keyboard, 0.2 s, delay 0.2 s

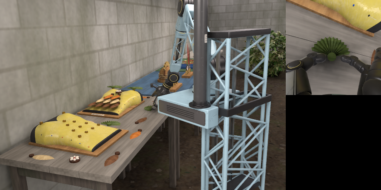R 52 578 1925, -50 83 24, 17 -18 97, 41, tips 0 -33 158, 30 125 157, 0 31 160, -30 125 157. Base. Camera 1399, -1 25 97, 100 4 0

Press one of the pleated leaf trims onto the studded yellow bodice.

-
